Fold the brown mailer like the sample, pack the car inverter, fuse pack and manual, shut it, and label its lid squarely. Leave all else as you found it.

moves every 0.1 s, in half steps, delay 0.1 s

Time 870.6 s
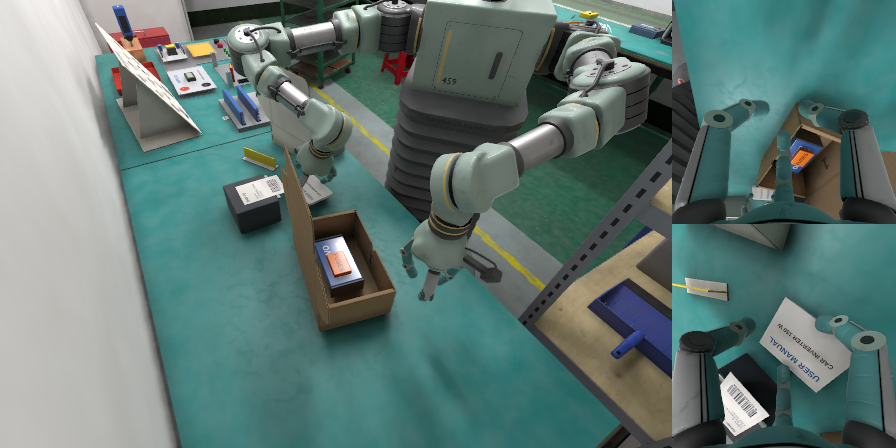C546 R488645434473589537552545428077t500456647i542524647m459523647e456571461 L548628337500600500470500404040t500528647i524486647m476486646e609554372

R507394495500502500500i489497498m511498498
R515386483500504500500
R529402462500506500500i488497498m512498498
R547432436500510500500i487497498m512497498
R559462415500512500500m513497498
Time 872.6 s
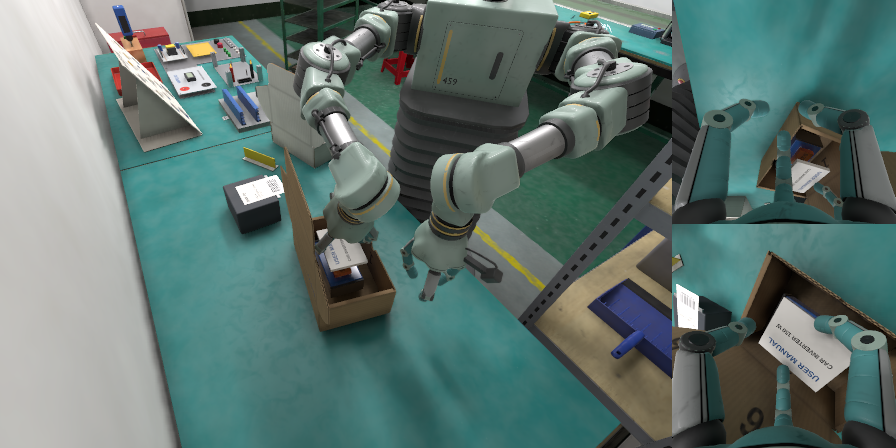C546 R508633368487589544526546415077t500456647i541522647m458523647e500566410 L548628337500600500470500404040t500528647i524486647m476486646e609554372

R498544500i478497496
R501522504i478497495m523496495
Ri477497495m524496495
hold
Ri476497495m525496495
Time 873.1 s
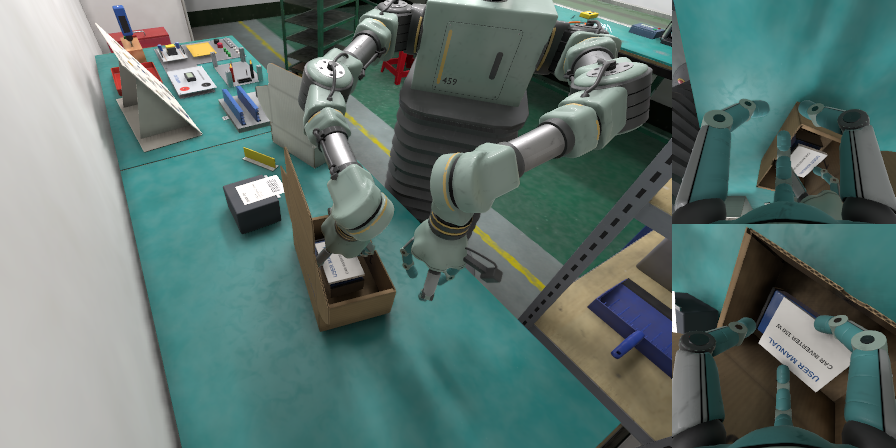C546 R508639367487589544526546415077t500456647i541522647m458523647e501570409 L548628337500600500470500404040t500528647i524486647m476486646e609554372

hold
Ri475497494m526495494
hold
Ri474496494m527495494
R501498506i475496494
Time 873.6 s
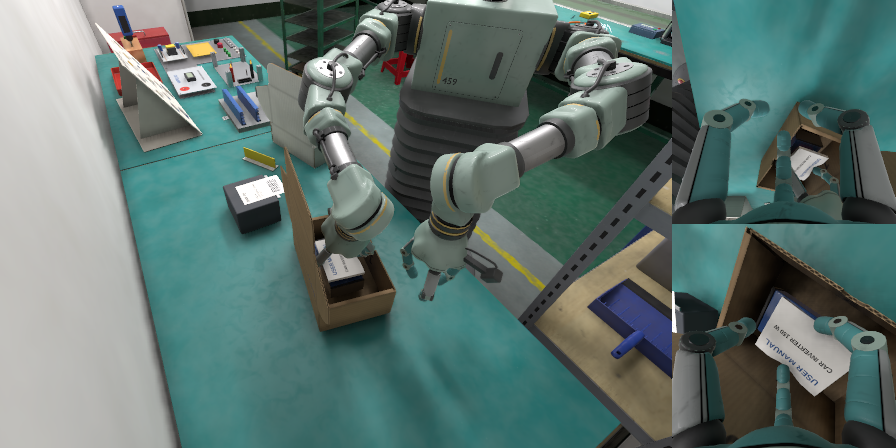C546 R508639367487589544526546415073t500456647i539523646m462522646e501570409 L548628337500600500470500404040t500528647i524486647m476486646e609554372

Rm525496494
Rm523497494
Ri478495495
hold
Rm521498495
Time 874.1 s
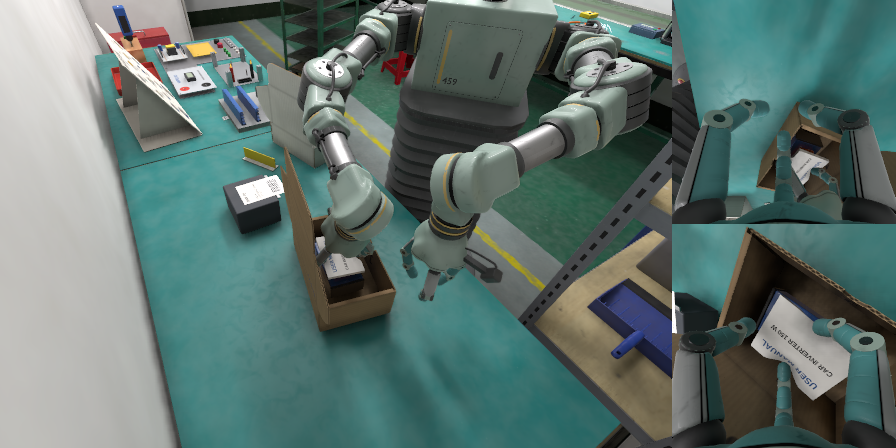C546 R508639368487589544526546415071t500456647i537523646m464521646e501570410 L548628337500600500470500404040t500528647i524486647m476486646e609554372

Rt500497500i481497496m518500496
Rt500488500i490501498m509505498
Rt500485500i495504500m503508500
Ri497505500m502508500
Ri497504500m503505500
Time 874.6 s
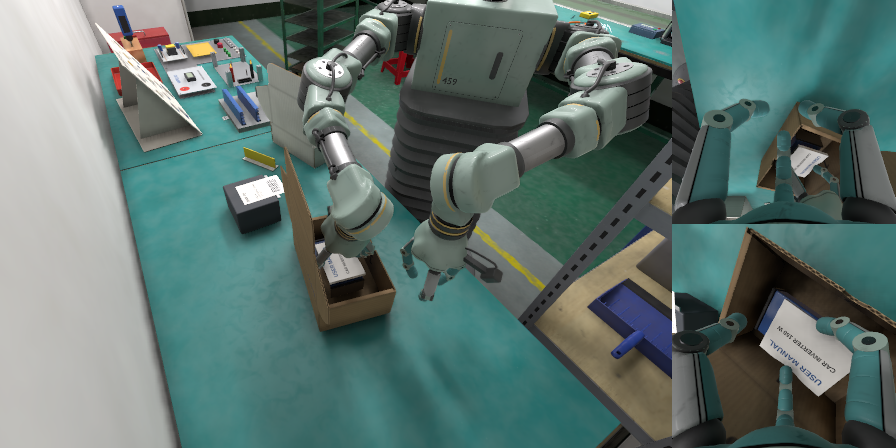C546 R508639368487589544526546415090t500442647i541527647m458530647e501570410 L548628337500600500470500404040t500528647i524486647m476486646e609554372

Ri499503500m502504499
Ri501503500m501504499
Ri502503500m499503500
Ri503503500m497502500
Ri508500500m495501500
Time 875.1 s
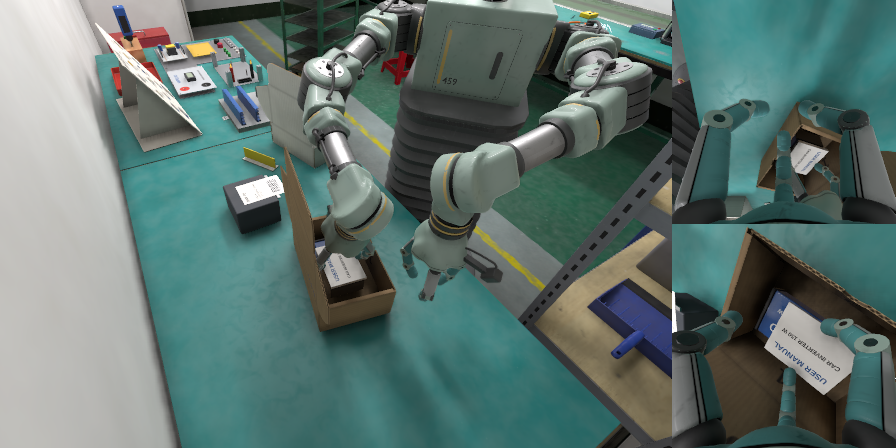C546 R508639368487589544526546415095t500440647i543532647m458534647e501570410 L548628337500600500470500404040t500528647i524486647m476486646e609554372

Ri508499500m494500500
Ri507498500m492497500
Rm494496500
Rm496497500
hold
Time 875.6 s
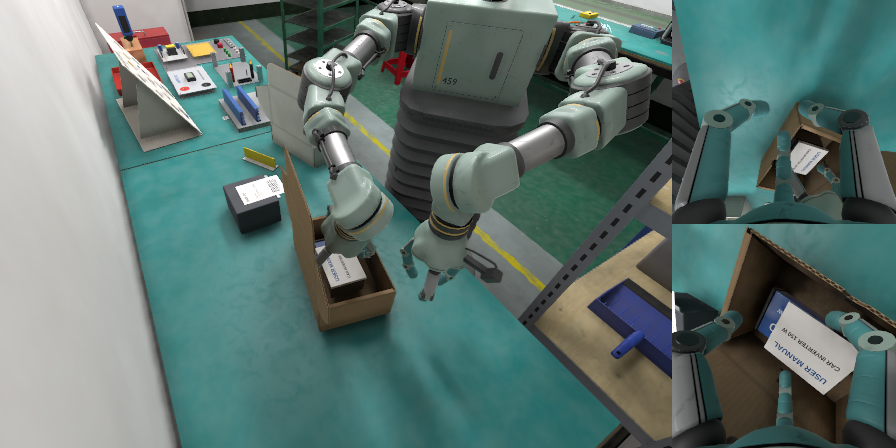C546 R508639368487589544526546415103t500440647i552530647m449530647e501570410 L548628337500600500470500404040t500528647i524486647m476486646e609554372

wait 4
R503496504
R503494504
R503492504
R503488504
R501466504
R501446506498498500500
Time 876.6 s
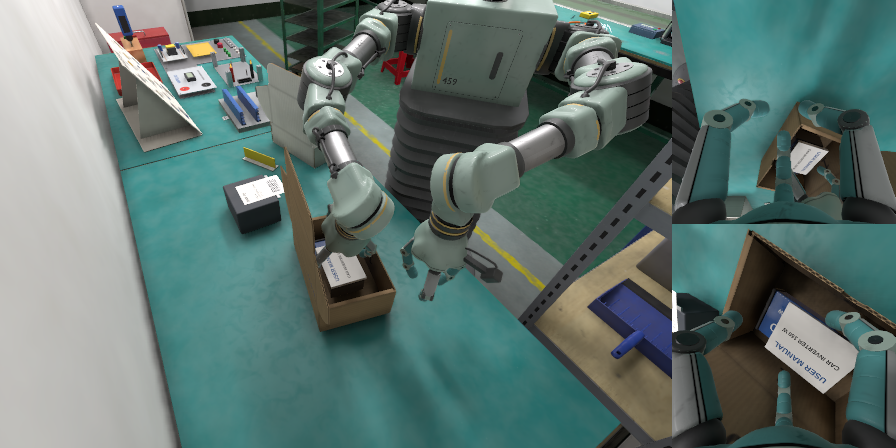C546 R508638368487589544526546415103t500440647i552530647m449530647e500569410 L548628337500600500470500404040t500528647i524486647m476486646e609554372

R500446518494486499500
R499462535489474496500
R495480550486464492500
R494486554484460493500
R494488554482458493500
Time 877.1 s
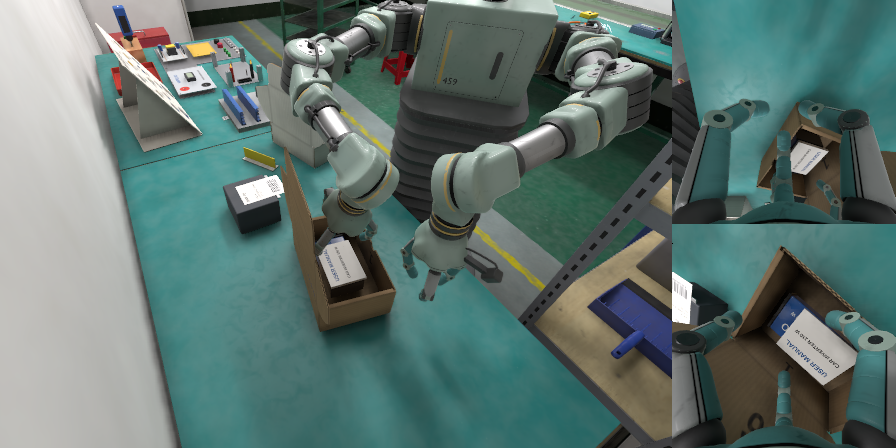C546 R507631374482592535542539418103t500440647i552530647m449530647e489563417 L548628337500600500470500404040t500528647i524486647m476486646e609554372

R498488553482458493500
R498488553482458491500
R498488551484458491500
R496488552484458493500
R496488552484458493500
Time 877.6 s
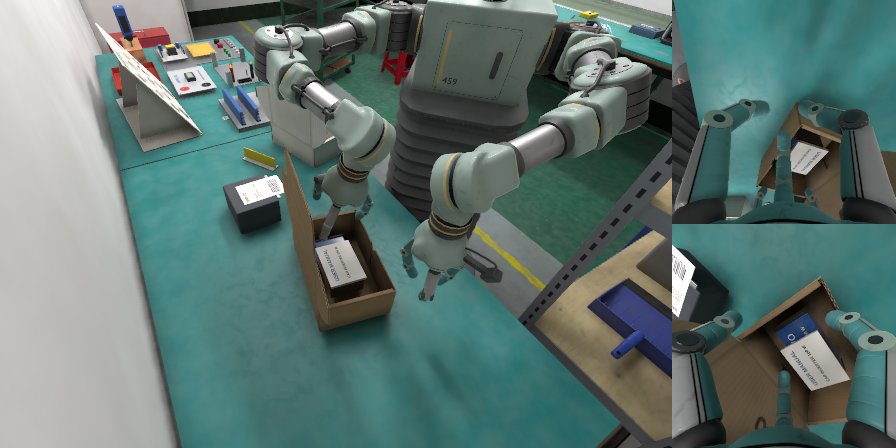C546 R506629383480597517567526431103t500440647i552530647m449530647e475562429 L548628337500600500470500404040t500528647i524486647m476486646e609554372

R496488554482458493500
R496490552482458493500
R496490552482458493500
R496490552484458493500 L501498506
R496488552484458493500 L487498517
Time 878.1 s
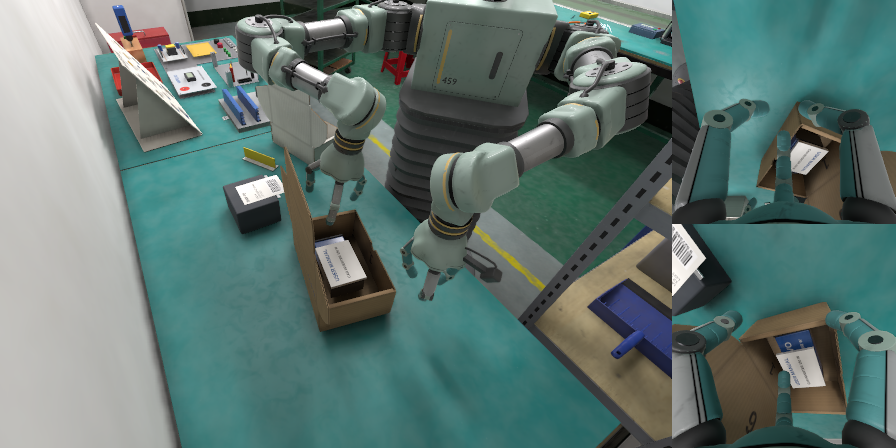C546 R504627393482598498586515451103t500440647i552530647m449530647e465562443 L548628338500600500470500404040t500528647i524486647m476486646e609554372

R496488552484458493500 L470498532
R496488552482458493500 L456498545
R494490552482458493500 L451496550
R494490552482458493500 L451496552
R495490550484460493500 L454496548
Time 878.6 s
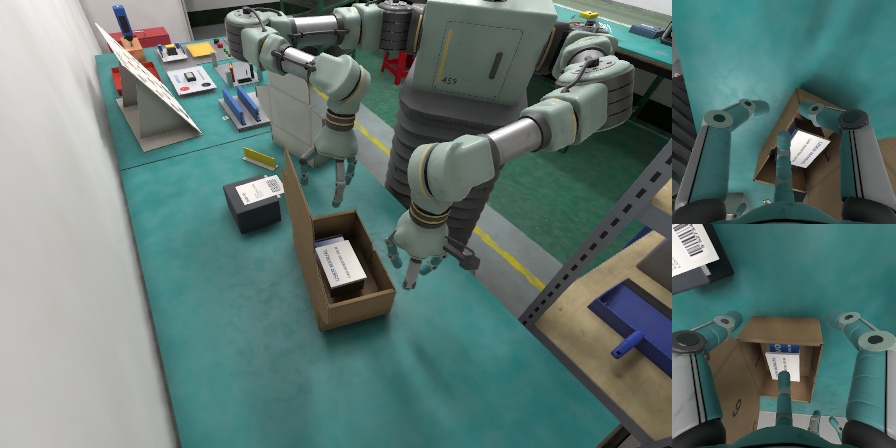C546 R503626403490598482597506478103t500440647i552530647m449530647e457563460 L540628345500600500470500405040t500528647i524486647m476486646e603554375

R499492537489470494500 L468498535
L483498520
hold
hold
hold
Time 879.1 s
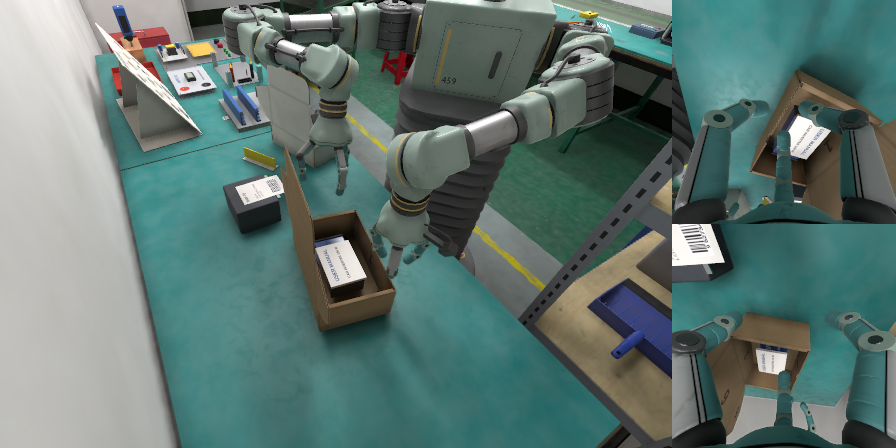C546 R503625407495597476600502491103t500440647i552530647m449530647e454564468 L535628349500600500470500404040t500528647i524486647m476486646e599555377

hold
hold
hold
L505496503
L505496503
hold
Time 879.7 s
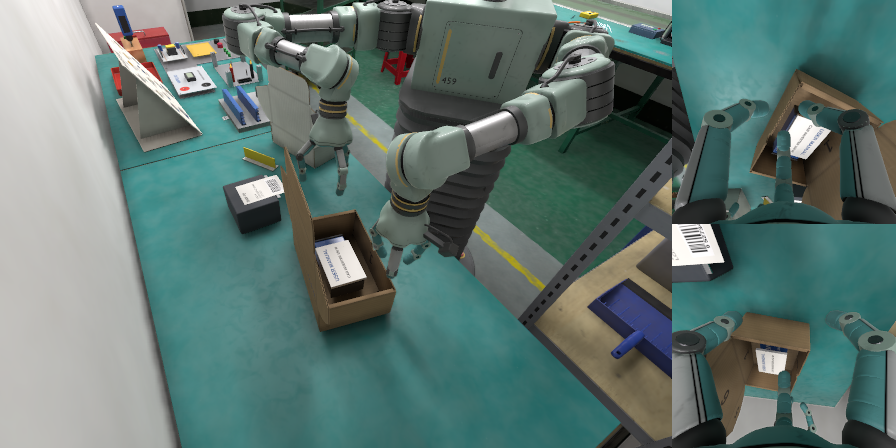C546 R503625407495597476600502491103t500440647i552530647m449530647e454564469 L535628349500600500470500405040t500528647i524486647m476486646e599554377

hold
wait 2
R502498500 L506496501 B500500499
R504498497 B500500498
L510498500500498500500 B500501497
R505498495500498500500 L510498500 B500501496
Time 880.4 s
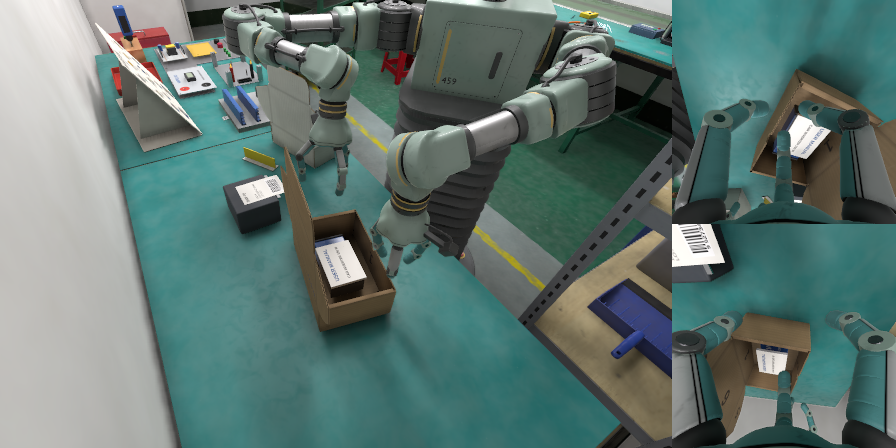C546 R502625407495597476599502490103t500440647i552530647m449530647e454564469 L535628350500600500470500405040t500528647i524486647m476486646e599554377

R507496495 L514498497 B500501495
R509496492500496500500 L516496497500498500500 B500501494
R509496492 L516496497500496500500 B500501493
R508498490500496500500 L518498497 B500502492
R510498490500496502500 L517498495500496500500 B500502492
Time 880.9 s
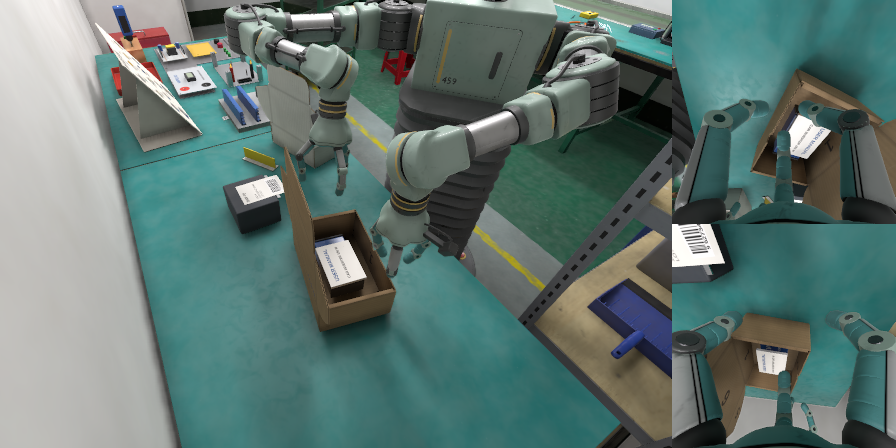C546 R502625408495597476599502490103t500440647i552530647m449530647e455564470 L535628350500600500470500405040t500528647i524486647m476486646e600554375

R510498488500496502500 L521498494500496500500 B500502491
R512496488500494500500 L523496493500494500500 B500501490
R511496486500494500500 L523496493500494500500 B500502489
R511496486500494500500 L523496493498494500500 B500502488
R513498483500494500500 L527498491500494502500 B500503488
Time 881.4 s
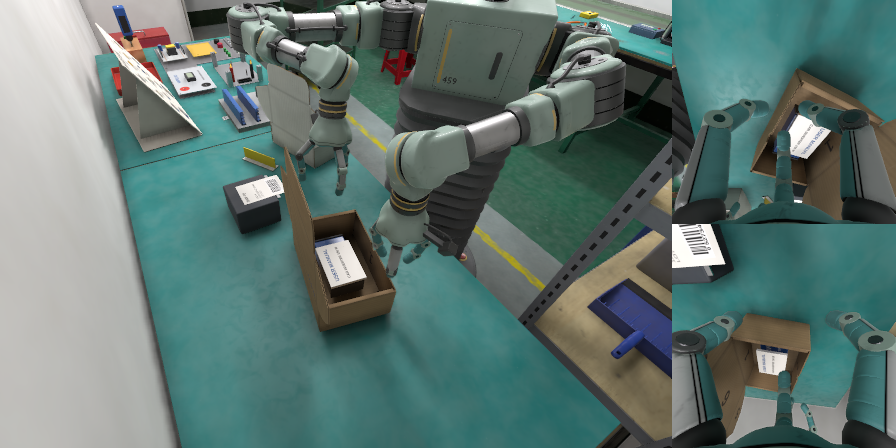C546 R502625408495597477599503490103t500440647i552530647m449530647e456564471 L535628350500600500470500405040t500528647i524486647m476486646e600553373

R515498481500494500500 L530498488500494502500 B501503487
R517498480500492500500 L530498488500492502500 B501503486
R516496479500492500500 L530498488500492500500 B500503485
R514496479500492500500 L531496490500492500500 B500503484
R516496479498492500500 L535496491500492500500 B500503484
